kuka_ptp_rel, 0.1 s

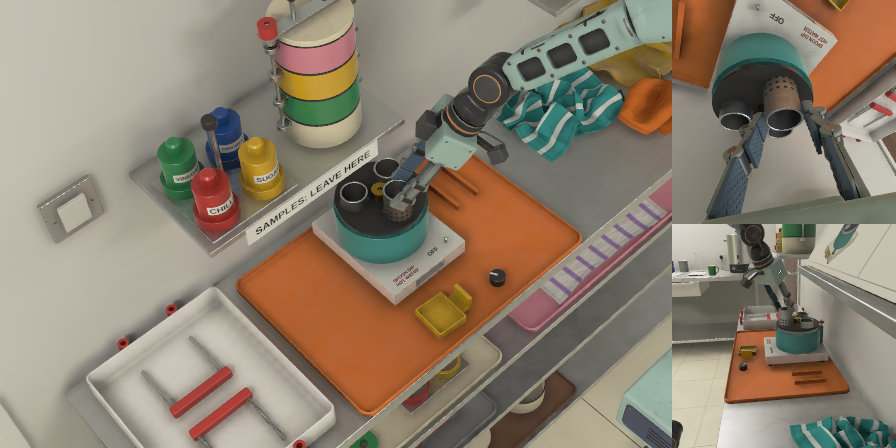R joints 36 38 47 109 -15 21 -33, 598 101 198, 37 36 -86, -70 71 0, 47. Torso joints 421. Base. Camera -203 831 1474, 50 -37 -78, -66 -75 -7

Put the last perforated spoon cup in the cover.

PTP_REL {A1 -0.55, A2 0.72, A3 -0.75, A4 0.16, A5 -0.40, A6 -0.95, A7 0.05}
GRIP(44.3)
